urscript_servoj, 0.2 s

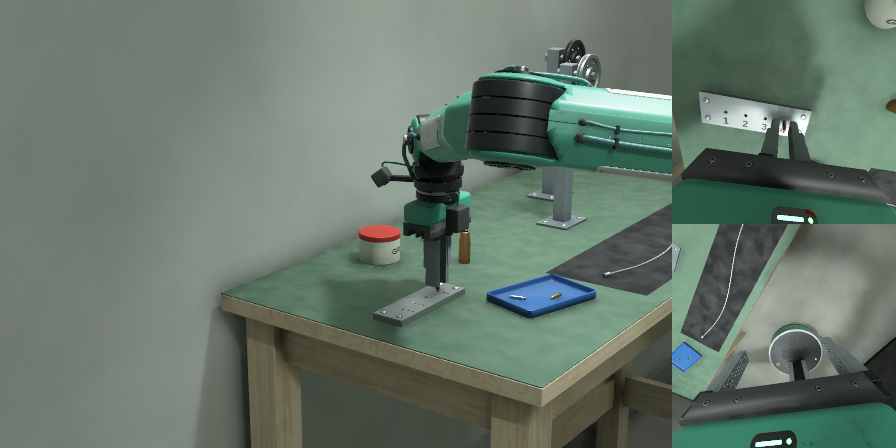R joints 116 12 -92 80 -66 98 -111, 577 24 311, 0 0 -100, 0 -100 0, 110. L joints -34 100 18 88 100 -74 -134, 488 658 34, -1 0 -100, 71 -70 0, 14. Torso joints 581. Camera -1054 969 599, 95 -10 -29, -11 -99 -1
servoj([2.0187, 0.2086, -1.5971, 1.3928, -1.1500, 1.7105, -1.9331]) # right
rq_move(0) # right
servoj([-0.5965, 1.7487, 0.3172, 1.5291, 1.7385, -1.2996, -2.3355]) # left
rq_move(223) # left
set_torso([0.581])

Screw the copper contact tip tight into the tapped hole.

servoj([-0.5905, 1.7670, 0.2916, 1.5280, 1.7504, -1.2837, -1.8799]) # left
